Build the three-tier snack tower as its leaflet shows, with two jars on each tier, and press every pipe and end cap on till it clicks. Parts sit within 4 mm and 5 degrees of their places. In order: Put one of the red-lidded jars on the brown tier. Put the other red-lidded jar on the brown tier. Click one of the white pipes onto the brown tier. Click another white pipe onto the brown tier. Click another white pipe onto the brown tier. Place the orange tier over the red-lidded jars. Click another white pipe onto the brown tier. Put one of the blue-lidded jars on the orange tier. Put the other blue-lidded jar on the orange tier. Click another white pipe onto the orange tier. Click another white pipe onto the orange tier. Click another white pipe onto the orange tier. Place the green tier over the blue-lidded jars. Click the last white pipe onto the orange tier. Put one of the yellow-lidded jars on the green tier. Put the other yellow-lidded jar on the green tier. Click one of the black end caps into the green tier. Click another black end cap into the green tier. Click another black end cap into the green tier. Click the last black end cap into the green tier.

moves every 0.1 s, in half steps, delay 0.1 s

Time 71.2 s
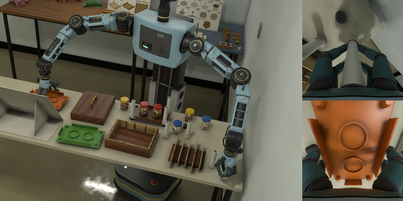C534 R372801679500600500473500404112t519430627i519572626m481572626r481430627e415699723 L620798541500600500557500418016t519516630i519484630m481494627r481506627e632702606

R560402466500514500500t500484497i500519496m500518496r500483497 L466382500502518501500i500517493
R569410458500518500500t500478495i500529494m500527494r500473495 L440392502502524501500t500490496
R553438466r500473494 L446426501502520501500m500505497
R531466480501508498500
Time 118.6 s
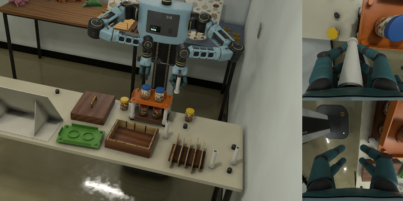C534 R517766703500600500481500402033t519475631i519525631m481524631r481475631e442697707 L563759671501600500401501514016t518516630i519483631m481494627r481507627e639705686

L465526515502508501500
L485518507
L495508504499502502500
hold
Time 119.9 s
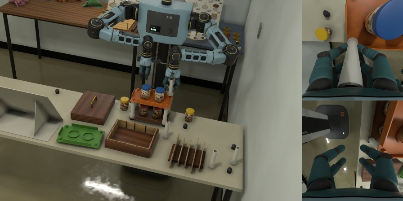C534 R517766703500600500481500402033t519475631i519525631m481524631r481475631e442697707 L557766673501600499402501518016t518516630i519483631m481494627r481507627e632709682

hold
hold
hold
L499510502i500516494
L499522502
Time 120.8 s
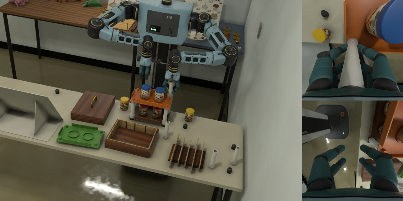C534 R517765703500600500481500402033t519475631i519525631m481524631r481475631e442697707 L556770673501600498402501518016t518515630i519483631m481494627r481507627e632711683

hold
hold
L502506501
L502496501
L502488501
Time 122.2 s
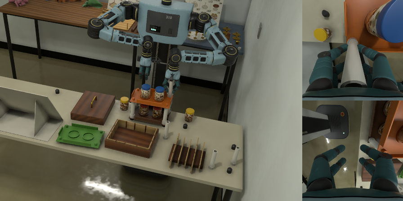C534 R517766703500600500481500402033t519475631i519525631m481524631r481475631e442697707 L557768673501600499402501518016t518516631i519483631m481494627r481507627e632710683

L500516503t500495498i500507497m500502499r500498499
Lt500501500i500501500m500499500r500499500
Lt500503500i500498500m500498500r500502500
Lt500505500i500496500m500496500r500504500
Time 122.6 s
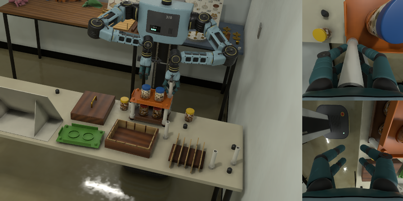C534 R517765703500600500481500402033t519475631i519525631m481524631r481475631e442697707 L557770673501600499402501518018t518517631i519482632m481493627r481507627e632710683

Lt500509500i500492500m500489502r500512502
Lt500506500m500487503r500513503
Li500496500m500488503r500512503
Lm500492502r500508502
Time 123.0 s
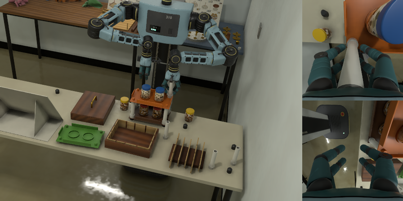C534 R517766703500600500481500402033t519475631i519525631m481524631r481475631e442697707 L557770673501600499402501518033t518525631i519475632m481482629r481518629e632711683

L500500503m500495501r500505501
L500496503
L500486503m500498500r500502500
L500472503
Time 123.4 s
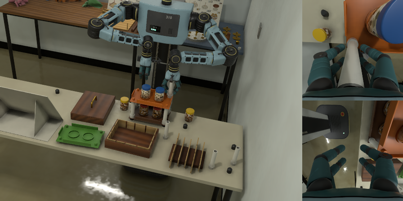C534 R517766703500600500481500402033t519475631i519525631m481524631r481475631e442697707 L557770673501600499402501518034t518525631i519475632m481476631r481524631e632711683

L499450502
L499426502
L499402502
L500384503
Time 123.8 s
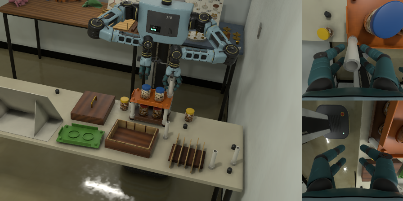C534 R517766703500600500481500402033t519475631i519525631m481524631r481475631e442697707 L557761673501600499402501518034t518525631i519475632m481475631r481525631e632708682

R502494501 L505376496
R505484496 L510376485
R514468488 L526398462501502498500e512436494
R524450476 L544430433501504498500e525446506
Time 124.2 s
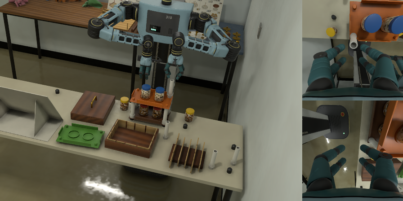C534 R517764703500600500481500402033t519475631i519525631m481524631r481475631e442697707 L558741672501600498402501518034t518525631i519475632m481475631r481525631e632701680

R538438463 L560468410501508498500e539460518
R547430454 L568502399502514501500
R550428450 L569530397500516500500
R550432450 L566552402500518500500
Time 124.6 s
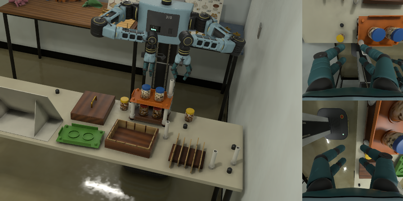C534 R523754696500600500481500402033t519475631i519525631m481524631r481475631e447693704 L567736657501600500403501524034t518525631i519475632m481475631r481525631e637694682

R544446455 L556570412500518500500
R534466465 L550588425497518500500
R522482479 L537602443497518500500
R511492491 L528606461497518500500
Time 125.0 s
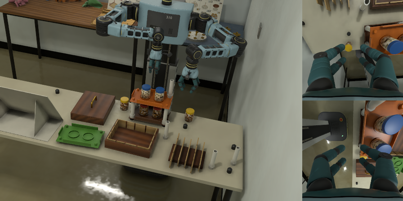C534 R531746688499600500481500402033t519475631i519525631m481524631r481475631e456689699 L577750641500600501406500534034t518525631i519475632m481475631r481525631e640697685

R504496498 L516596477497516500500
L507578490497514500500
L501554498497510500500
hold
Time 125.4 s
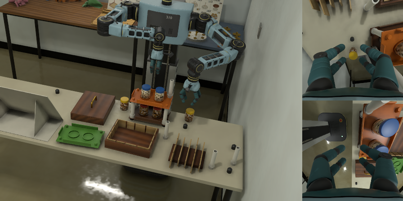C534 R532745688500600500481500402033t519475631i519525631m481524631r481475631e456689699 L579763638500600500409500541034t518525631i519475632m481475631r481525631e640701685

hold
hold
L499500502500500500500
hold
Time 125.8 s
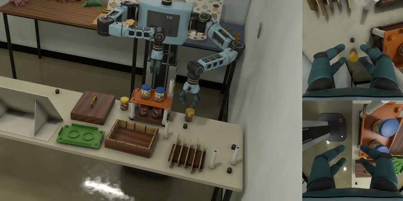C534 R532745688500600500481500402033t519475631i519525631m481524631r481475631e456689699 L580766638500600500410500543034t518525631i519475632m481475631r481525631e640702686

hold
L498498503
hold
R496500502
R495500504 L498498503
hold
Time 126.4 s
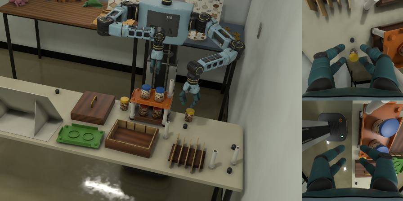C534 R532745688500600500481500402033t519475631i519525631m481524631r481475631e456689699 L579766638500600500410500543034t518525631i519475632m481475631r481525631e639702686

hold
L498498503
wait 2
B502501500
B509502500
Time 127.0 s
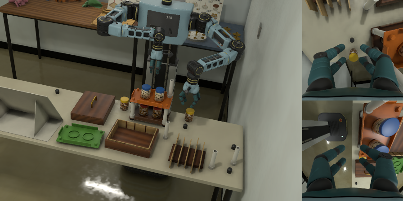C534 R531745688500600500481500402033t519475631i519525631m481524631r481475631e456689699 L579766638500600500410500543034t518525631i519475632m481475631r481525631e639702685

B519504500
B529506501
B538509501
B545510501
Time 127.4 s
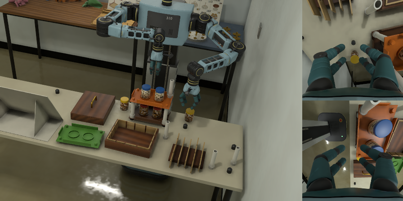C534 R531745682500600500481500402033t519475631i519525631m481524631r481475631e456689692 L579765632500600500410500543034t518525631i519475632m481475631r481525631e639702678

B550511500
B553512501
B553512501
B552512501
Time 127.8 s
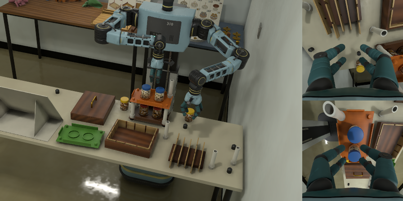C534 R532746660500600500481500402033t519475631i519525631m481524631r481475631e456689671 L580766610500600500410500543034t518525631i519475632m481475631r481525631e640702658

B549511500
B543510500
B536508501
B527506501
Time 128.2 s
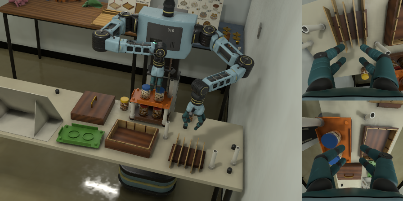C534 R532746638500600500481500402033t519475631i519525631m481524631r481475631e457689650 L581766589500600500410500543034t518525631i519475632m481475631r481525631e640702637

B518504500
hold
hold
hold
